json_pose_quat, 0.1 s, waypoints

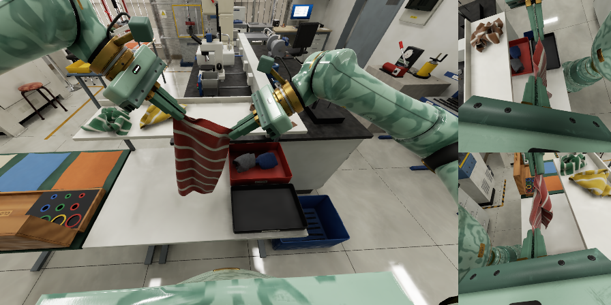R 394 -32 446, 1 78 -63, 99 5 9, 2. L 414 95 492, 8 -57 -82, -90 32 -31, 3. Base. Head -3 48. Camera 112 -4 688, 67 -3 -74, -5 -100 0
{"right": {"position": [0.394, -0.032, 0.446], "rotation": [0.285, -0.607, -0.667, -0.325], "gripper": 0.002}, "left": {"position": [0.414, 0.095, 0.492], "rotation": [0.128, 0.515, -0.802, 0.274], "gripper": 0.003}, "base": [0.000, 0.000, 0.000], "head": [-0.051, 0.836]}

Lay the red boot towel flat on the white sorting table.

{"right": {"position": [0.394, -0.040, 0.447], "rotation": [0.253, -0.622, -0.671, -0.314], "gripper": 0.000}, "left": {"position": [0.412, 0.093, 0.487], "rotation": [0.121, 0.543, -0.786, 0.269], "gripper": 0.002}, "head": [-0.054, 0.838]}
